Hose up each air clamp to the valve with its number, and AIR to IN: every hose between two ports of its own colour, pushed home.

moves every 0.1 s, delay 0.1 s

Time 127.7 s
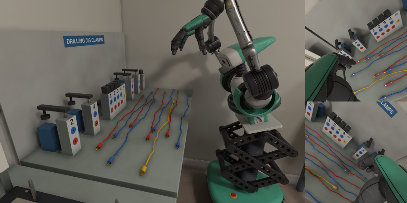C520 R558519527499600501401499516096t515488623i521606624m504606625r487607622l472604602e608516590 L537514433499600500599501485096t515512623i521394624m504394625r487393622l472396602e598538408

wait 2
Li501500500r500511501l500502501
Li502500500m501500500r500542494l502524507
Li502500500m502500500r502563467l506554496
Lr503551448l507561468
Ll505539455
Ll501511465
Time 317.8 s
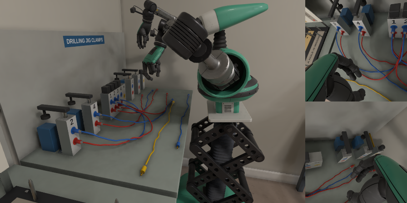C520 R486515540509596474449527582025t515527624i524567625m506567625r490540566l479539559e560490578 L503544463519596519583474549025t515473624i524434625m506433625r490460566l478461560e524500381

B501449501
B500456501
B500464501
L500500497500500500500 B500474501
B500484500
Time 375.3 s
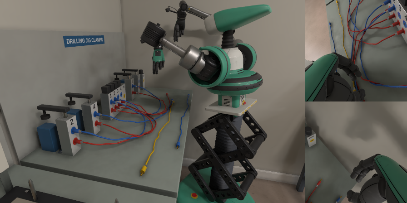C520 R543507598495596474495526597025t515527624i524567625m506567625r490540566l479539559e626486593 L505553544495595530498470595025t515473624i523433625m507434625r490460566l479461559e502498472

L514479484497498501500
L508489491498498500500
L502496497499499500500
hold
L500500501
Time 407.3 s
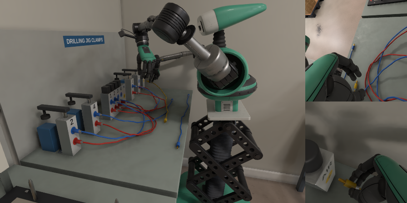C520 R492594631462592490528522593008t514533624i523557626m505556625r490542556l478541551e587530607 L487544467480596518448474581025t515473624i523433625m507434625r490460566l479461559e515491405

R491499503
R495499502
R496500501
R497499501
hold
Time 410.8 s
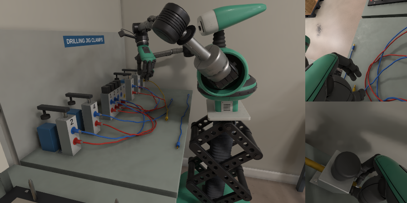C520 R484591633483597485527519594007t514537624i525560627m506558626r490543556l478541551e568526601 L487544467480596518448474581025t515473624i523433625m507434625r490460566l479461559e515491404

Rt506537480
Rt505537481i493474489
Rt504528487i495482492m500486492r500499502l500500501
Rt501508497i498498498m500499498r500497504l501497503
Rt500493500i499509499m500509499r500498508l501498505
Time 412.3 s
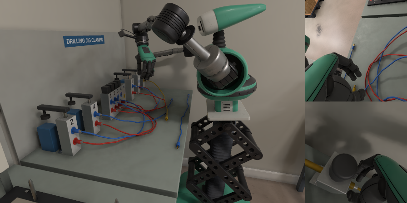C520 R484589633482597485526520594025t515527624i523566625m506567625r490540566l478539559e570525602 L487545467480596518448474581025t515473624i523433625m507434625r490460566l479461559e515491405

R540478489500500499500
R550483486
R550489486
R533495491
R512498496
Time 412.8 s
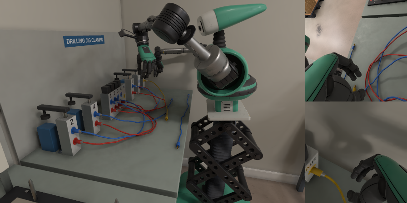C520 R506580628482597486527519595025t515527624i523566625m506567625r490540566l479539559e591528607 L487544467480596518448474581025t515473624i523433625m507434625r490460566l479461559e515491405

hold
hold
R506499487499505500500
R512498472499509500500
R511496457498513500500
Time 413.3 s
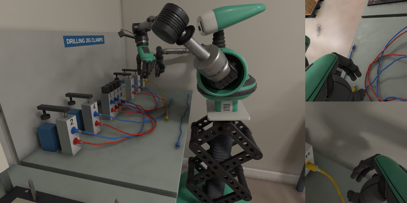C520 R508580624482597485531520593025t515527624i523566625m506567625r490540566l479539559e595529607 L487545467480596518448474581025t515473624i523433625m507434625r490460566l479461559e515491405

R506495448498515500500e491492498
R500495443498517499500e481485498
R496495443498517499500
R495495442497517499500
R495495442497517500500
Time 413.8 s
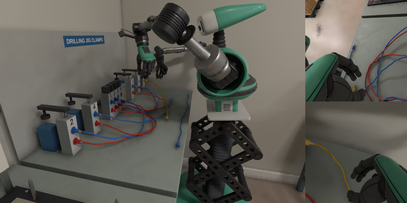C520 R510578597478597488555522580025t515527624i523566625m506567625r490540566l479539559e589525606 L487545467480596518448474581025t515473624i523433625m507434625r490460566l479461559e515491405

R495494443497517500500
R495495442497517500500
R495495442497517500500e464484486
R495495444497516500500e467484485
R496495453498513500500
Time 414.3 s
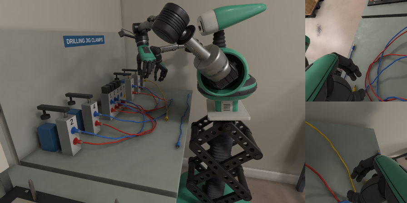C520 R509575568475596492577525559025t515527624i523566625m506567625r490540566l479539559e572518601 L487544467480596518448474581025t515473624i523433625m507434625r490460566l479461559e515491405

R497497465498510499500
R498498481498506500500
hold
hold
hold
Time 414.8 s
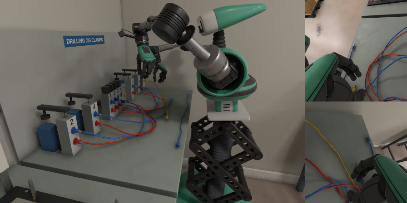C520 R508574556474596493583526548025t515527624i523566625m506567625r490540566l479539559e563514596 L487545467480596518448474581025t515473624i523433625m507434625r490460566l479461559e515491405

B500500499
R500500499 B499500492
B497500479
B494500464
B491500450
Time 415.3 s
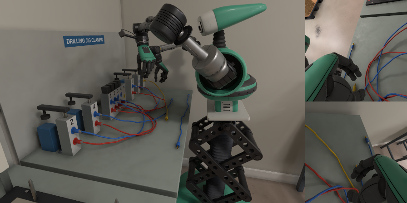C520 R512575559474596494585526545025t515527624i523566625m506567625r490540566l479539559e567514597 L487545471481596519451474583025t515473624i523433625m507434625r490460566l479461559e514491407

B490500439
B489500431
B488500426
B488500425
B489500428
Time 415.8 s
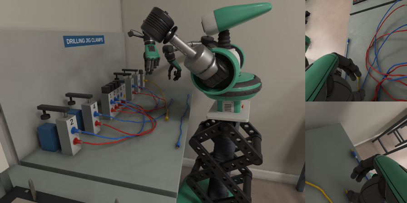C520 R539575574473596500594526524025t515527624i523566625m506567625r490540566l479539559e599514598 L494545495486596523473474593025t515473624i523433625m507434625r490460566l479461559e505491425

B490500435
B491500444
B493500456
B495500470
B497500486
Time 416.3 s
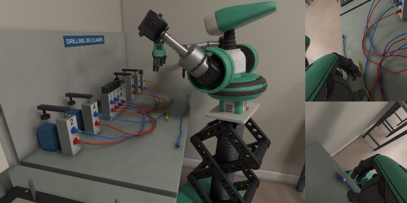C520 R565574582473596506596526504025t515527624i523566625m506567625r490540566l479539559e631514593 L505544514491596525492474596025t515473624i523433625m507434625r490460566l479461559e501491444

hold
hold
hold
hold
hold
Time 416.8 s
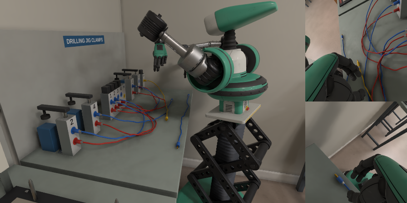C520 R566574582474596506596526503025t515527624i523566625m506567625r490540566l479539559e634514591 L505545515491596525493474596025t515473624i523433625m507434625r490460566l479461559e500491446

L504509494498493499500
L506519489497485498500
L507524487496482498500
L507523487496482498500
L508522487496482497500
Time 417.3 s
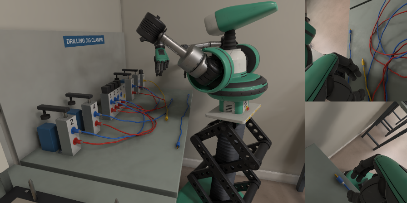C520 R566574582474596506596526503025t515527624i523566625m506567625r490540566l479539559e634514591 L508552511489598519474478594025t515473624i523433625m507434625r490460566l479461559e499493445

L508523487497481497500
L507523487497481497500
L507523487496482498500e496505493
L507523487496482498500
L507522487496482497500
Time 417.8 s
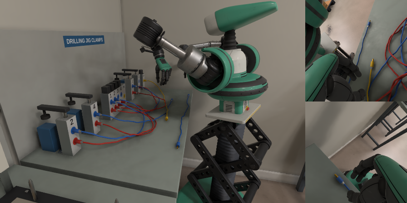C520 R566574582474596506596526503025t515527624i523566625m506567625r490540566l479539559e634514591 L512565503488599509443486581025t515473624i523433625m507434625r490460566l479461559e496497442

L507523486497482497500
L507523486497482497500e492515488
L507523487496482497500e490519487
L507523487496482498500e489524486
L507523487497482498500e490526484
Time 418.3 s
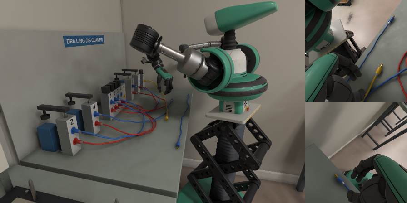C520 R566574582474596506596526503025t515527624i523566625m506567625r490540566l479539559e634514592 L516577496492600500419494558025t515473624i523433625m507434625r490460566l479461559e493504437

L507523487497482498500e491527481
L506522487496482497500e493525480
L506523486496482497500e495525479
L507523486497482498500e497526477
L507521488497484498500
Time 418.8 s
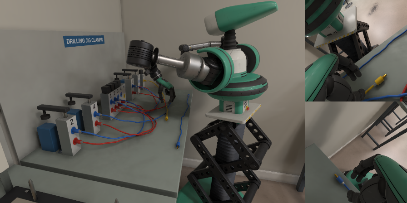C520 R566574582474596506596526503025t515527624i523566625m506567625r490540566l479539559e634514591 L519589489498600491404501529025t515473624i523433625m507434625r490460566l479461559e489517427

L504513492498490498500
L501505497499496499500
hold
hold
hold
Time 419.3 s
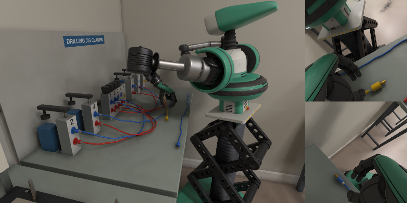C520 R566574582474596506596526503025t515527624i523566625m506567625r490540566l479539559e634514591 L521594487501599489401503517025t515473624i523433625m507434625r490460566l479461559e489522421

hold
hold
L499500499
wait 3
Re500501500 L497520494500497501500e500514492
L495538488500495501500
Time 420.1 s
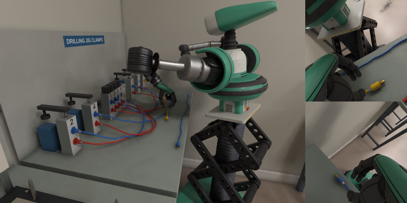C520 R566574582474596506596526503025t515527624i523566625m506567625r490540566l479539559e634514591 L521594486501599489401503517025t515473624i523433625m507434625r490460566l479461559e489523421

L497536490
L498522496501499500500e500511498
L500513499e500511499
L501509500e499507500
L501506500e499505501
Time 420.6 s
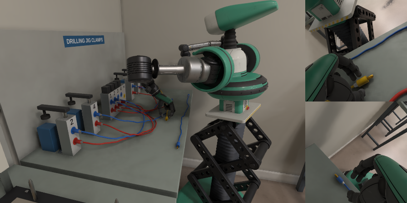C520 R566574582473596506596526503025t515527624i523566625m506567625r490540566l479539559e634513591 L519608483501599490401503512025t515473624i523433625m507434625r490460566l479461559e488531418

hold
Lt500496500i500501500m500502500
Lt501490498i500504499m499505499r500500498l500499498
L501501499t501484495i499507498m499507497r500500497l501500497
L500502499t501489497i500506499m500504498l501500497
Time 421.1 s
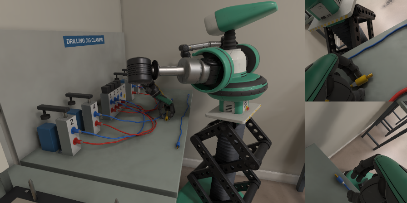C520 R566574582474596506596526503025t515527624i523566625m506567625r490540566l479539559e634514591 L519610483501599490401502512020t516470624i523434625m506436625r490460565l479461559e488532419

L500503500t499509502i501497501m501495501r500500502l500500502
Lt499512503m501494503r500500502l500500502
Lt499513503i500496501m500493503r500500502
L499503499t498513503i500498501m500493503r500500501l500500501
Lt499512502i499500500
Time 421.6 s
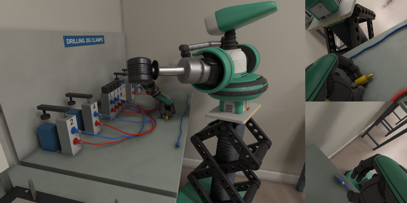C520 R566574582474596506596526503025t515527624i523566625m506567625r490540566l479539559e634514591 L520610483501599490401502512019t516468623i524433625m506436624r490460565l479461559e488532419

Lt499512502i500501500m500494503
Lt499512502
L499502499503498499500
L498501499507496499500m500494502
L498499498509495499500
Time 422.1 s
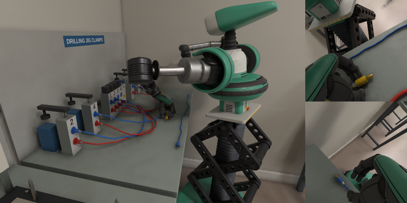C520 R566575582474596506596526503025t515527624i523566625m506567625r490540566l479539559e634514591 L520610483501600492401502511026t515474625i524433626m506433626r490460566l479461559e489532417

L499498498508496499500
L500498499505498499500t500503500m500502499
L500499500t500496499m500504498
Lt501493499m500504499
Lt501493499m500503499
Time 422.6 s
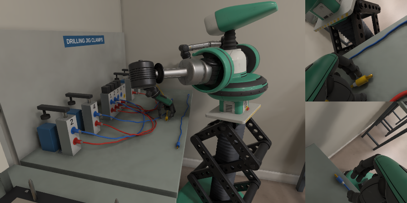C520 R566574582474596506596526503025t515527624i523566625m506567625r490540566l479539559e634514591 L519609483503600503400502506034t514480625i524433626m506431626r490460566l479461559e492533409

Lt500495500i500504500m500503500
Lt500494500i500506500m500506500
Lt500494500i500506500
Lt500494500i500506500m500505500
Lt500494500i500506500m500506500
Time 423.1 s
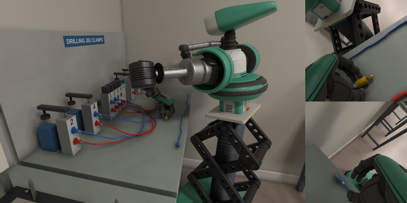C520 R566574582474596506596526503025t515527624i523566625m506567625r490540566l479539559e634514591 L519609483503600502400502506018t515471625i524438626m506437626r490460566l479461559e492533409

Lt500494500i500502500m500506500
Lt500499499m500506500
Lt501492497i499506498m500503498
Lt502481493i498512496m500507496r500500498l500499498
Lt503471489i497515495m499510494r500500497l501500497
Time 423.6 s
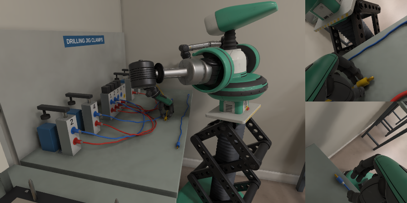C520 R566574582474596506596526503025t515527624i523566625m506567625r490540566l479539559e634514591 L519609483503600502400502506012t515468625i524441626m506443626r490460566l479461559e492533409

Ll501499497
Lm499511494r500500497l501499497
Lt503477491i497513495m500510495r500500497
Lt502482494i498511496m500507496l500500498
Lt502488496i498508497m500505498r500499498l500500498
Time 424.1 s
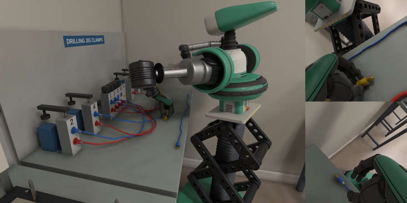C520 R566574582474596506596526503025t515527624i523566625m506567625r490540566l479539559e634514591 L519609483503600502400502506008t514466624i524442626m506443625r490460562l479460555e492533409

Lt501491498i498506498m499503499l500500499
L500500500r500499500l500500501
L500496500
L500492500t501489497i499507498m500504498r499500502
L500485500
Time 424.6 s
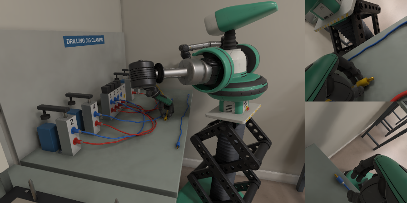C520 R566574582474596506596526503025t515527624i523566625m506567625r490540566l479539559e634514591 L519608483503600502400502506010t514467625i524442626m506443625r490459560l479460555e492533409

L500480500
L500486500t502489497
hold
L500499500
hold
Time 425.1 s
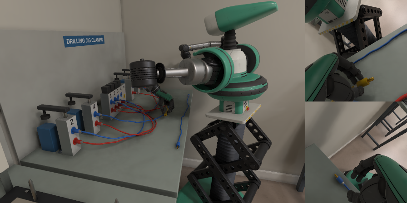C520 R566574582474596506596526503025t515527624i523566625m506567625r490540566l479539559e634514591 L519602483502600503400502506009t514467625i524442626m506443625r490459562l478460555e492532407

L500500500
L500505499
L500511499
L500514500
L500513500
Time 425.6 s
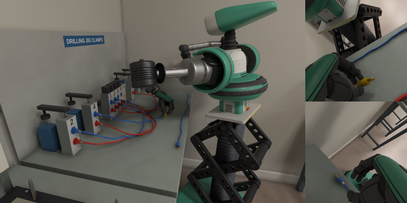C520 R566574582474596506596526503025t515527624i523566625m506567625r490540566l479539559e634514591 L519604483503600502400502506009t514467625i524442626m506443625r490459562l478460555e492533408

L501507500
L501502500
hold
hold
Lt502491498i499505498m500502499
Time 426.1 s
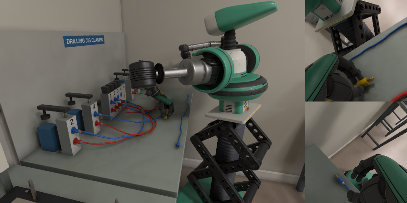C520 R566574582474596506596526503025t515527624i523566625m506567625r490540566l479539559e634514591 L519608483503600503400502506009t514467625i524442626m506443625r490459562l478460555e492534409

Lt501497500i500502500m500501500
Lt500501500i500499500m500499500
Lt500501500i500499500m500499500
Lt500502500i499498500m500498500
Lt500503500i500496500m500496500
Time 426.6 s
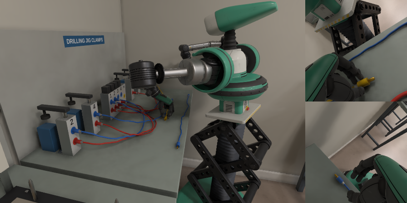C520 R566574582474596506596526503025t515527624i523566625m506567625r490540566l479539559e634514591 L519608483503600503400502506012t515468625i525441626m506442625r490459562l478460555e492534409

Lt500505499i500493499m500493500r500500501l500500501
Lt500505499i500493499m500493500r500500502l500501502
Lt500503499l501501503
Li499498500r500500502
Lt501500500r500500502
